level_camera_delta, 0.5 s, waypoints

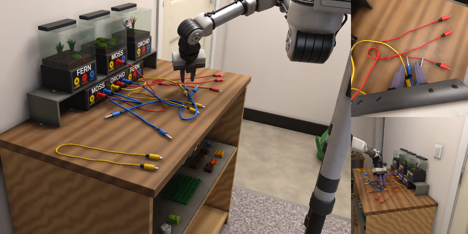R 67 477 1302, 3 88 48, 98 -11 14, 25. Camera 525, 2 44 90, 100 -5 0

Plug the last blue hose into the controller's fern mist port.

R500511523511497457500
